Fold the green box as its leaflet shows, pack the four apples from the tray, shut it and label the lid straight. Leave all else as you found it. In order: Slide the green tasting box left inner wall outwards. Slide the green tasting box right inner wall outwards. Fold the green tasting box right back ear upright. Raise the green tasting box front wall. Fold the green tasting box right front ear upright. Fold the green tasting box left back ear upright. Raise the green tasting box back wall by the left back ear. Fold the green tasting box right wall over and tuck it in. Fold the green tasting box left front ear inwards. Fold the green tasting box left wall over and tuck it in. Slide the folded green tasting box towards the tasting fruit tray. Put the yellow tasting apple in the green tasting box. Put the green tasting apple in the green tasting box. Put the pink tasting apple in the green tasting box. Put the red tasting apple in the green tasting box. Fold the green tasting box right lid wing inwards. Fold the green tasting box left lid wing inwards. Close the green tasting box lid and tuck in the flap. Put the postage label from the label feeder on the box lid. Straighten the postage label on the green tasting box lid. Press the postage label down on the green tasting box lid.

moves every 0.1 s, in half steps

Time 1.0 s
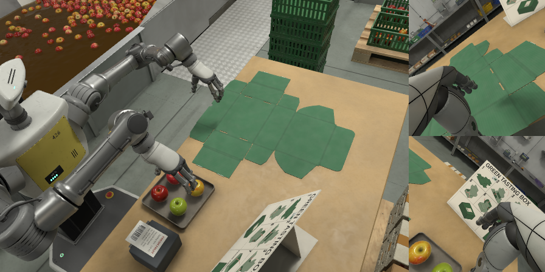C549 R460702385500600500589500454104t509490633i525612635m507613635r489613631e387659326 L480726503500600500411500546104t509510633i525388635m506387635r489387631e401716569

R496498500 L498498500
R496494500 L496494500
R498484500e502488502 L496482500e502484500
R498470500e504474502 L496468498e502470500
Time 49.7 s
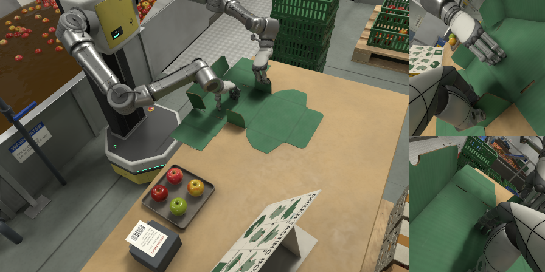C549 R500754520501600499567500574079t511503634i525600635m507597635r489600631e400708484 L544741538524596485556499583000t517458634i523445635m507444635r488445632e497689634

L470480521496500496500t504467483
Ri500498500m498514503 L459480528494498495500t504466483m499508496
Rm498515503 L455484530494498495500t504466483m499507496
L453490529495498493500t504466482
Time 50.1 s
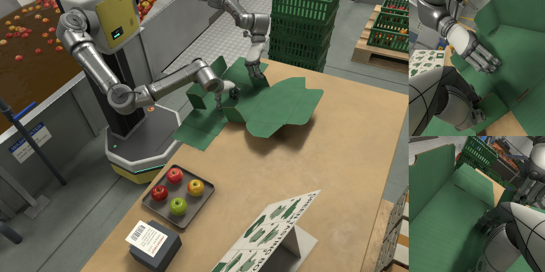C549 R500754520501600499567500574080t511503634i525598635m507599635r489600631e400708484 L537738543529594481555499583000t517459634i523445635m506445634r488446631e498691647

L451498527493496491500t503465483
Ri500499501m497512503 L449508527489492487500t503465482m500506497
Ri500500501 L449518525485488484500t503465483
Rm496511503 L452524519483484484500t503465483i497517492
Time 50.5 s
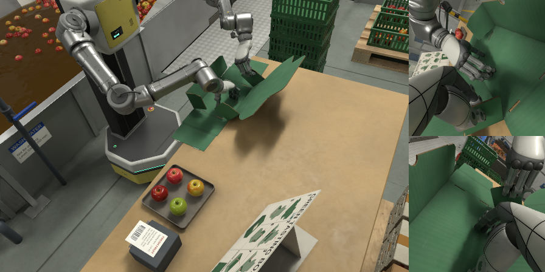C549 R500754520501600499567500574080t511503634i525598636m507600635r489600631e400708484 L528738548542587475550500587000t517459634i523446635m506445634r488446631e496696662

Ri500501500 L454530514481480484500t503465483
Rm496510502 L457534508479476488500t503465483i496516493m500505498
Ri500501499 L464534502481476492500t503465482i493513493
L478526500488484499500t503465482
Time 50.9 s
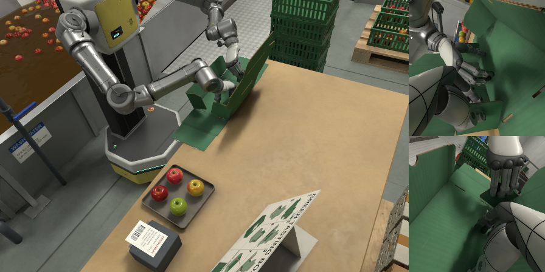C549 R500754520501600499567500574080t511503634i525598635m507600635r489600631e400708484 L521742549555579471537508593000t517458634i523445635m506444634r488444632e489711670

Rm496509502 Lt503465483i495516492r501508496
L500508502500498502500t502467483i500519491m500507497
Rm496509503 L502508502t502467483
Lt502466483i495516492r500507496
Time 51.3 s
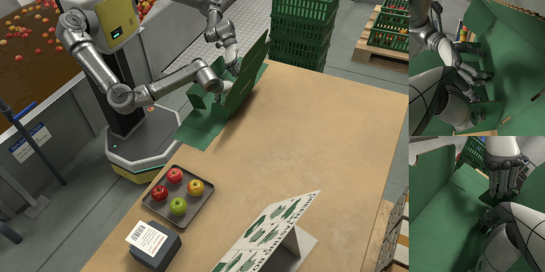C549 R500754520501600499567500575080t511503634i525599635m507600635r489600631e400708484 L521742549555578471536509593000t517458634i523445635m506444635r489444632e487714671

Rm496509503 L500508500499496506500t502467483i497518492
L498510498499484510500t502467483i499519491
Rm496509503 L497512494498472516500t502467484r500507497
L495512489496466518500t502467483i498517492r500507497
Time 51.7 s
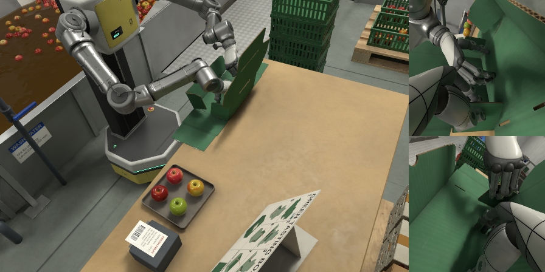C549 R500754520501600499567500575080t511503634i525599635m507600635r489600631e400708484 L520743548553581477524512596000t517458634i525446635m507444635r488443631e485718668

L495514487496464520500t502466483i496516493
Rm496508503 L500512484498464520500t502466483i497516492
L504510480498464522500t501467484i498517492
L506510479498464522500t501467483i494514493
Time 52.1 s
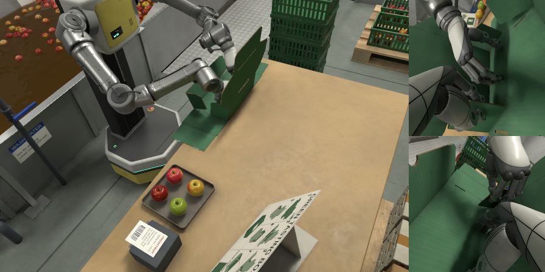C549 R500754520501600499567500575080t511503634i525599635m506600635r489600631e400708484 L520743545547587488498515599000t517458634i527446635m507444635r488442632e482725659

L506512479498466522500t502466483i493512494r501509496
L508512479496466522500t501467484i495516493
Rm496508504 L508510483496468520500t501468484i497519491
L505510490499478514500t501469484r500508496
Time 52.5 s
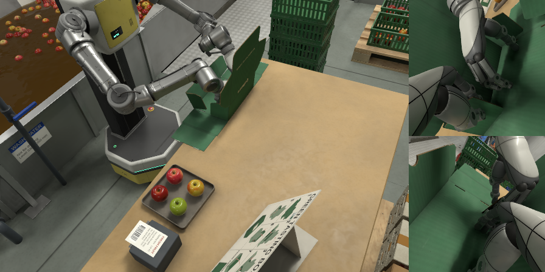C549 R500754520501600499567500575080t511503634i525599635m506599635r489600631e400708484 L520744541537593495475515596000t517457634i526444636m507443635r489443631e479728649

Rm496507504 Lt501469484
Lt501468484i495518491r500507497
Lt501468484
R496528496t500498500i500502500m496510502r500502500 Lt501468484
R492508495t499495500i500505500m496515502r500505500 Lt501469484r500507497
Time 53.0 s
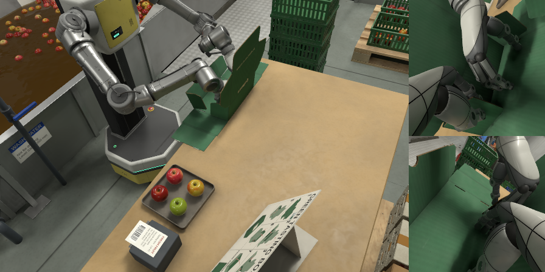C549 R500753520501600499567500575082t511502634i525600635m506600636r489601631e400708484 L521744541537593496473515595000t517457633i525444636m507443635r489443631e479728647

R488480495495504510500t499492500i500508501m496519501r500508500 Lt501469484
R484442496497506506500t498490500m497522499r500509500 Lt500469485
R480406498500508500500t499492499i500507500m501508498r500508500 Lt500470485i496519491m499509496
R470400495502514498500i500505499m503496498r500505500 Lt500470485
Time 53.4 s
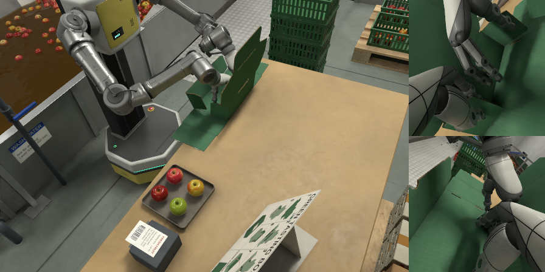C549 R497740519500600499570501572104t509491633i525610635m504620636r489612631e398704480 L521744541536593496473515595000t518456633i524443636m506443635r489443631e479729648

R467414491504522496500m503492499r500503500 Lt500470485
R463430486506530497500m502494500 Lt500470485i497520490
R461440484506536497500m501498500 Lt500470485
R460446482506536497500 Lt500470485
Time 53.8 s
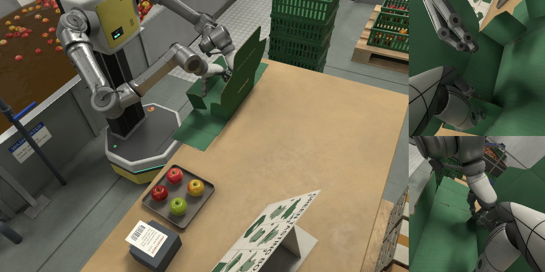C549 R489726516503600503584496554104t509490633i525612635m506613635r489613631e389701473 L521744541536593496473515595000t518456633i524443636m506443635r489443631e479728648

R458450480509534495500 Lt500470485
R452458473511528493500 Lt499470486
R447468467513522491500 Lt499470486
R440480460515514487500 Lt499470486
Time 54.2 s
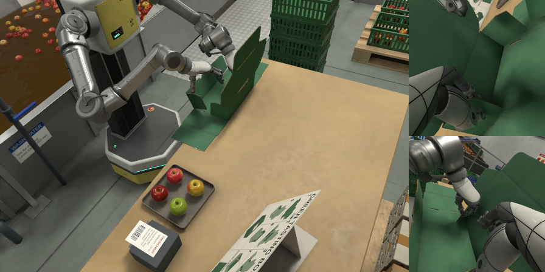C549 R479717510511599510592486536104t509490633i525612635m506613635r489613631e376702467 L521744541536593496473515595000t517457633i524444636m506443635r489443631e479728648

R434490453516508483500 Lt499470485r500506497
R429502447518500480500 Lt499470485
R426512440520494476500 Lt499470485
R420522436523490472500 Lt499470485
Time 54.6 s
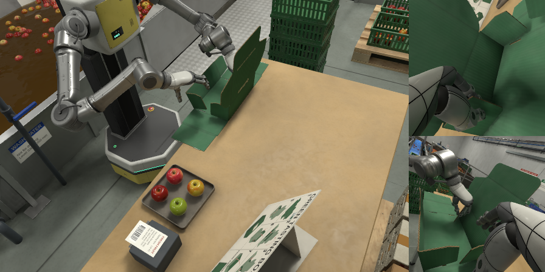C549 R465718499526594523588467533104t509490633i525612635m506613635r489613631e352707464 L521744541536593496473515595000t517456633i524444636m506443635r489443631e479728648

R418528434523488472500 Lt498470486
R420538436519488470500 Lt498470486
R424546440517490468500 Lt498470486
R425558444516492465500 Lt498470485
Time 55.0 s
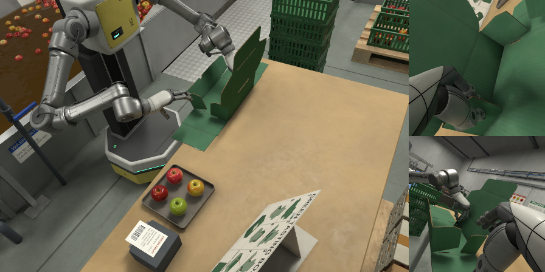C549 R449725486544581538575443534104t509490633i525612635m506613635r489613631e326713468 L521744541536593496473515595000t517457633i524444636m506443635r489443631e479728648

R427568449514494465500 Lt498470485
R430580455512496465500 Lt498470485
R434588459510496465500 Lt498470486r500505498
R439596464510498465500 Lt497470486
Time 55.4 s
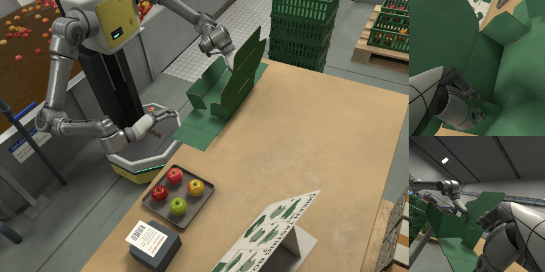C549 R435741476562564545557424530104t509490633i525612635m506613635r489613631e316731484 L521744541537593496473515595000t517456633i524444636m506443635r489442631e479728648

R449600469507498467500 Lt497470486
R462604476507500471500 Lt497470486
R478608482508502477500 Lt497470486
R493614489508502483500e560534526 Lt497470486
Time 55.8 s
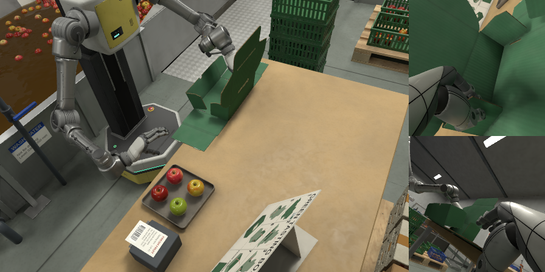C549 R428762470574548547541412525104t509490633i525612635m506613635r489613631e321744497 L521744541537593496473515595000t517457633i524444636m506443635r488442631e479728648

R508614499505502486500e569524513 Lt497470486
R529596509505502492500 Lt497470486
R546572519502502496500 Lt496470486
R554540523 Lt496470486
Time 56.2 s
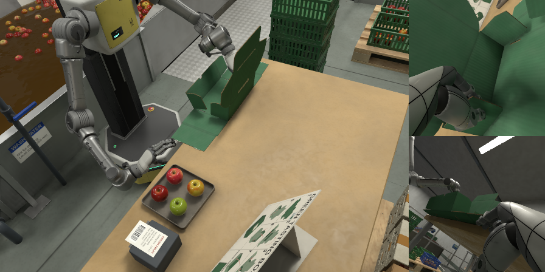C549 R435780472578541547535409521104t509490633i525612635m506613635r489613631e335748499 L521744541537593496473515595000t517457633i524444636m506443635r488442631e479729648

R550516523500500500500 Lt496470486
R529502515 Lt496470486
R510500505 Lt496470486
Lt496470486
Lt496470486
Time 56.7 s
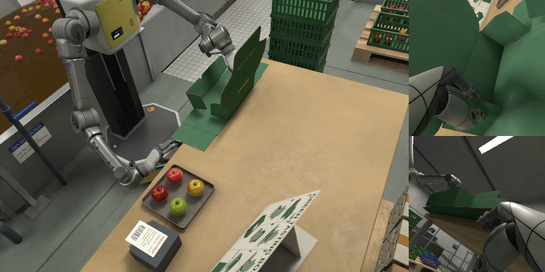C549 R440781474578541547535409521104t509490633i525612635m506613635r489613631e341749500 L521744541537593496473515595000t517457633i524444636m506443635r488442631e479729648

R500488502 Lt495470486
R500458500498498502500 Lt495470486
R500426500 Lt495470486
R502410504498496502500e461488488 Lt495470486
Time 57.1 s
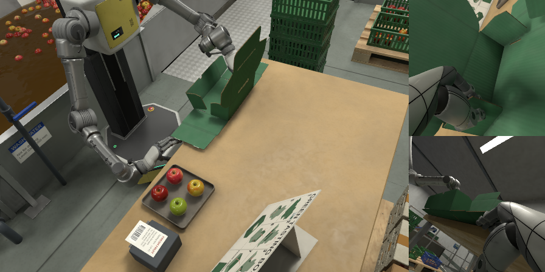C549 R440774474577542548536409522104t509490633i525612635m506613635r489613631e337749500 L521744541537593496473515595000t517457633i524444636m506443635r488442631e479729648

R505410511498496504500e467486485 Lt495470486
R511410515498496504500e476484482 Lt495471486
R518412520498496504500e484484480 Lt494471486
R523416526498494504500e492484477 Lt494471486
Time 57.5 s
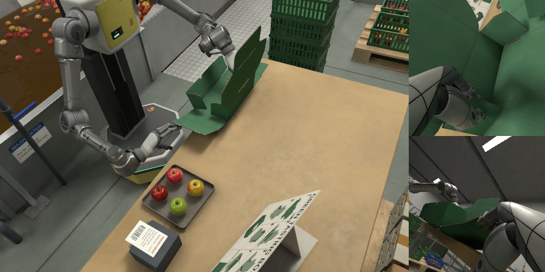C549 R442756476574546549539411525104t509490633i525612635m506612635r489613631e330745496 L521744541537593496473515595000t517457633i524444636m506443635r488443631e479728648

R527420533498492504500e503482474 Lt494471486
R532424537495490506500 Lt494471486
R540430542495490506500i500502499 Lt494471486
R545436549495488506500i500503499 Lt494471486
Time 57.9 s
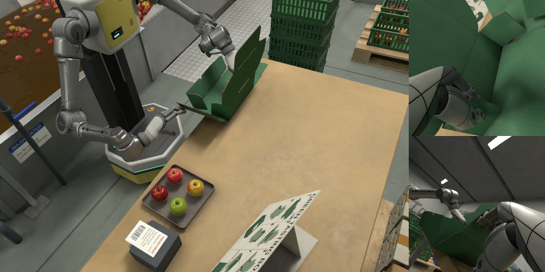C549 R449740484568551552541414530104t509490633i525610635m506613635r489613631e331741490 L521744541537593496473515595000t517457633i524444636m506443635r488443631e479728648

R549444553493488505500 Lt494471486
R555452556493488505500 Lt493471486
R557462558495486506500i501502499e555480475 Lt493471486
R560472562495486506500 Lt493471486
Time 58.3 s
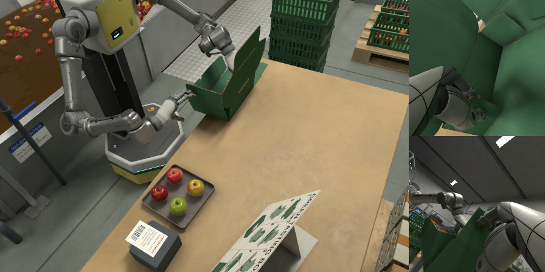C549 R459731495561556557541417538104t509490633i525612635m506613635r489613631e341737485 L521744541537593496473515595000t517457633i524444636m506443635r488443631e479728648

R555482558496488504500 Lt493471486
R532492537 Lt493471486
R511496515498498500500 Lt493471486
Ri499499500 Lt492471486
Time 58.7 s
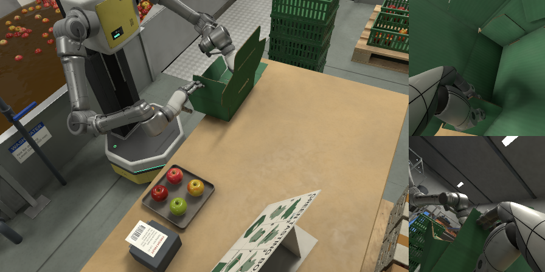C549 R467729503556558559540418542104t509490633i525613634m506613635r489613631e348736484 L521744541537593496473515595000t517457633i524444636m506443635r488443631e479728648

R500498502500500500500i499498501 Lt492471486
R506502505500498500500i499496501 Lt492471486
R524508517502490500500i499495502 L498510504t492471486
R541514530500482500500i500494501 Lt492471486
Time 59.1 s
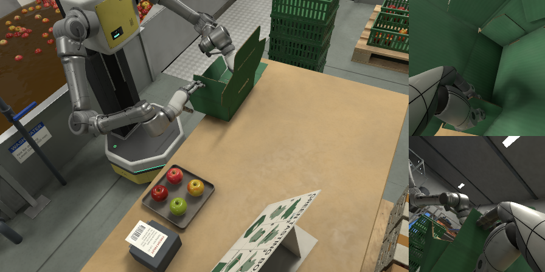C549 R468729504555557561539418542104t509490633i524610635m506613635r489613631e352736484 L521744541537593496473515595000t517457633i524444636m506443635r488443631e479729648

R545518537496480502500i500495501 L495510506t492471486
R539522536491482505500i500496501 Lt492471486
R525522527483486512500i499496501 L495512506t491471486m500510495
R514520518476490518500i499497501 L496512504t491471486
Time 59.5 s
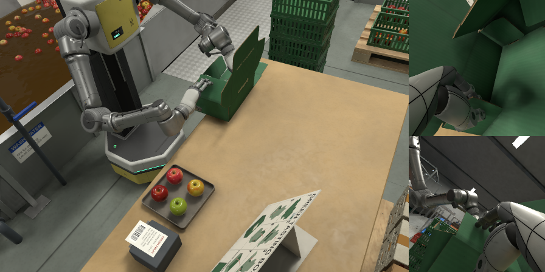C549 R476734511544562565535422552103t509490633i525605636m506613635r489613631e364733484 L520744541537593496473515595000t517457633i524444636m506443635r488443631e478729648

R507518511472496519500i499497501 L494512503t491471485i497519491r501504498
R503516510472502519500i499496501e503464470 L494512503t492471485
R497512510472510519500i499496501e489468471 Lt492471485
R491508511476518518500e477478474 Lt492470486i496516493r500503499
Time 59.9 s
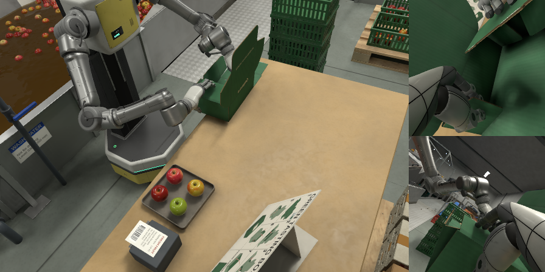C549 R476737512535579551545438565103t509490633i524605637m506613635r489613631e365726478 L520745541537593496473515595000t517457633i525445635m507444635r489442630e478729648

R487502513480526516500i499497500e464486478 Lt492470486
R482502516482532514500 Lt492470486
R480502520485534513500 Lt492471486i496517492
R478502524487536513500i500493502 Lt492471486
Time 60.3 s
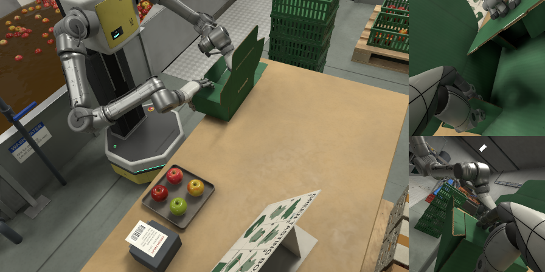C549 R473737513536587534563450559104t509490633i523608635m506613635r489613631e356724474 L520745541537593496473515595000t517457633i527445635m507444635r489442631e478729648

R475502526491538511500i501491503 Lt492470486i495514494
R477500528491538511500i502490503 Lt492469486i493507497m499508496r500504499
R481500528493536511500i502490502 Lt492469486i494510496
R485502527493536511500i503491502 Lt492471486i495516492m499510495
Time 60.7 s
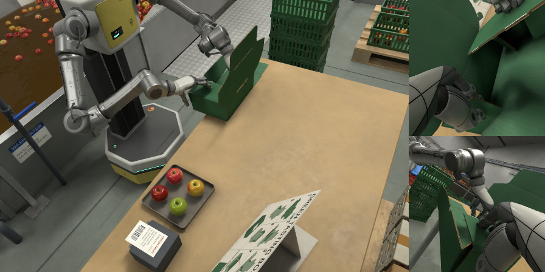C549 R468735517537591520580458542104t509490633i522608636m506613635r489613631e350729478 L520745541537593496473515595000t517457633i526444636m507443635r489442631e478729648

R491502525495536512500i503492501 Lt492472486i495518491r500505498
R496500524495538512500i504492502e527552555 Lt492472487i496519491
R500502524495538512500 Lt492471486i497520490
R504502524497538510500i503492502 Lt492471486i496516492
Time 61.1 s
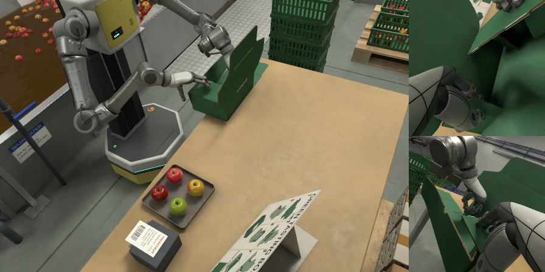C549 R467734520536593508591463519104t509490633i524606636m506613635r489613631e354740489 L520745541537593496473515595000t517457633i527445635m507444635r489442631e478729648

R510502523497536510500 Lt492471486i495514493
R516504522499536512500i503495501 Lt492470486i494511495
R520506520499538512500i502498500 Lt492469486i494510496m498509496
R522508518499536512500i502501500 Lt492470486i495515494
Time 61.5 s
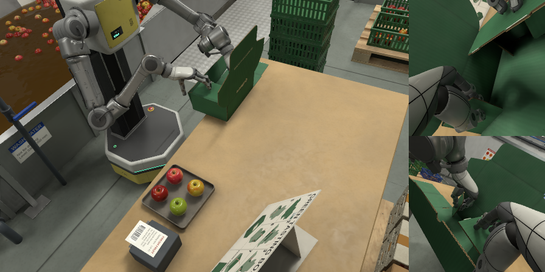C549 R469733524533595499594467493100t509490633i526598638m506613635r489613631e364746500 L520745541537593496473515595000t517457633i526444636m507443635r489442631e478729648

R527508515499532512500i501502500 Lt492471486i495517492
R529508507499526510500 Lt492471487
R530510499499518508500i500504499 Lt492471486i495515493
R531510489499510508500i500506498 Lt492469486i493509496m500508496
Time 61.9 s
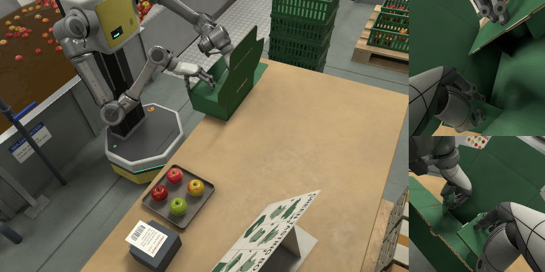C549 R475733525529596493592470476100t509490633i526599638m506613635r489613631e374747507 L520745542536593496473515595000t517458633i529447635m505444635r489442631e478729648

R532510483i499507498 Lt492469485
R532508481i499506499 Lt492470486i494512495
R530504481i499503499 Lt492471486i495518491
R528500485502500502500i499500500 Lt492472487i495519491
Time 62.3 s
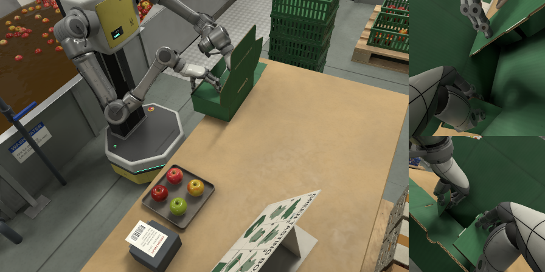C549 R481734522526596492593473474104t509489632i525606636m506613635r489613631e379744506 L520745541536593496473515595000t517457633i526444636m505443635r489443631e478729648

R515504491502500504500 Lt492471486i495518491
R504508496501500506500t500502501i499499501 Lt492471487i495519491
R500510498503500508500t500503501i499498501 Lt492471487i497521490
R496510502503500508500i499497501 Lt492471486i497521489
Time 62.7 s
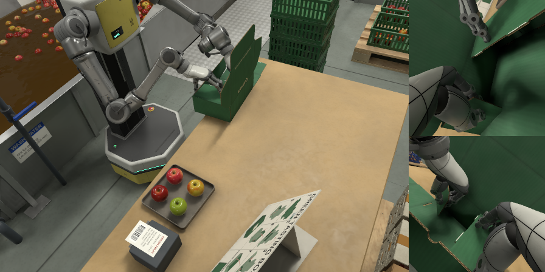C549 R483735521522597494594477474104t509489633i524605637m506613635r489613631e381743506 L520745541536593496473515595000t517457633i526445636m505444635r489443630e478729648

R477506514 Lt492470486i495517492
R458506522500498500500 Lt492470486
R452504521498492498500i500499500 Lt492470486i494515493
R457504512498484496500t500499500 Lt492469485i493512494
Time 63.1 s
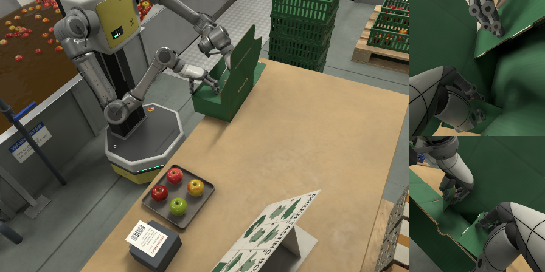C549 R476736524521598495595478476102t509491633i524604637m506614635r489613631e377745506 L520745542536593496473515595000t517458633i527445635m505444635r489443630e478729648

R466504499500474496500i501500500m500498501 Lt492470485i494516492
R473504487500466496500 Lt492471486i497521489
R478504484501462494500 Lt492471486i494517492
R482504482501462492500i500499500 Lt492470486i494514493
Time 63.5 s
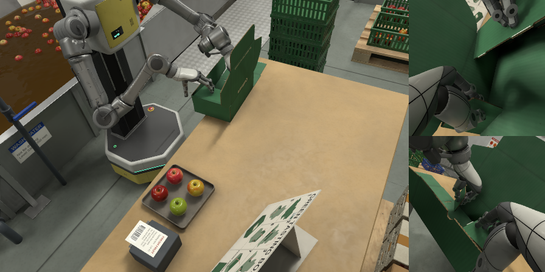C549 R471737523526597499597474498103t509490633i525605637m506613636r489613631e366745499 L520745541536593496473515595000t517458633i527445635m505444634r489443630e478729648

R484504480503462492500 Lt492470486i494515493
R488504481503460494500m501498500 Lt492469486i492512495r500503499
R494504481503460492500i499498501 Lt492469486
R498506480503462492500i499497501 Lt492470486i493516492
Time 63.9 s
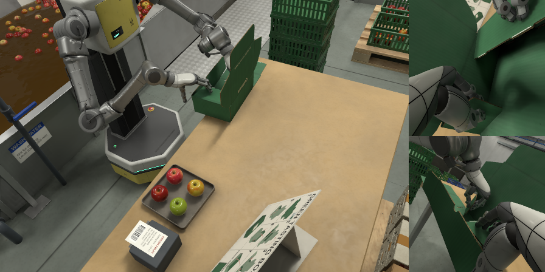C549 R469738520530595508592469525103t509490633i524606636m507612636r489613631e356739488 L520745541536593496473515595000t517457633i525444636m505444635r489443631e478729648

R500506480503462492500 Lt492471487i495521490
R502504482505464492500i500497500m499500500 Lt492471487i495520490
R503500488505478494500i501498500m499501500 Lt492470486i494517492
Ri501499500 Lt492470486i494518491
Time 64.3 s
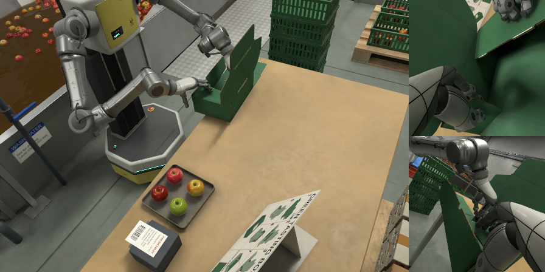C549 R469739517532593518582463544103t509490633i524606636m506612636r489613631e353731480 L520745541536593496473515595000t517457633i524444636m505444635r489443631e478729648

Ri500498501 Lt492471486i496521489
Ri500497501 Lt492471486
Lt492470486i494518491
Ri500498500 Lt492470486
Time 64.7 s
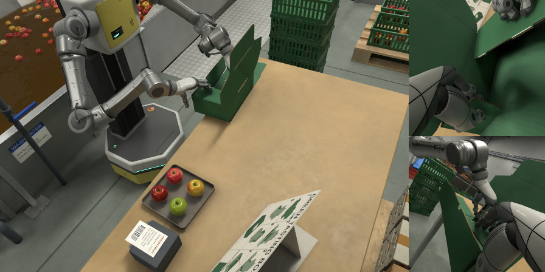C549 R469739517532593518582463544103t509490633i525606637m506612636r489613631e352731480 L520745541536593496473515595000t517458633i526445635m505444635r489443631e478729648

R502502498500494500500t501505501i500502500m500498500r500497500 Lt492470486
R509504489500482498500t501508501i500504499m500494500r500493500 Lt492470486i494517492
R518504482503470494500t502510500m500491499r500491500 Lt492470486
R522502478505466494500t502510500m500501500r500490500 Lt492470486i494518491
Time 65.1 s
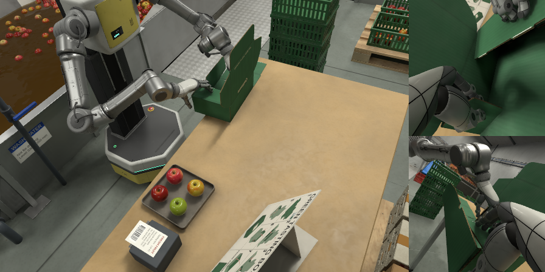C549 R471739515532592522575461553095t510498634i525609636m507608635r489607631e354727476 L520745541536593496473515595000t517458633i525445636m505444635r489443631e478729648

R522500480507464495500t501505500m500499500r500497500 Lt492470486i495519490
R522500484507464495500t499503501i500496501m500499500r500499500 Lt492470486
R521502486507464495500t500504501i500493501m500494500r500499500 Lt492470486
R523502490507466495500t500504500 Lt492470486
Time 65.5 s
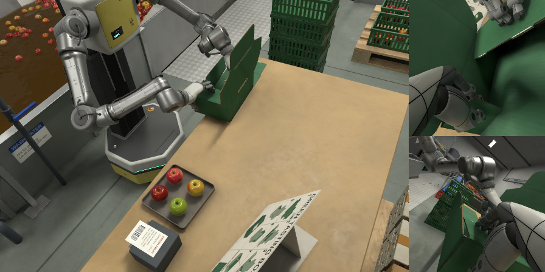C549 R475740511528590534557455569086t511504635i525606636m507607635r489603631e363721474 L520745541536593496473515595000t517458633i525445635m505444635r489443631e478729648

R521502494507468495500t499503500 Lt492470486
R516502498506474497500t499502500i500497500m500497500r500499500 Lt492470486
R512504499504480498500t499502500i500496500m500497500 Lt492470486
R508504501502490498500t499502500r500499500 Lt492470486
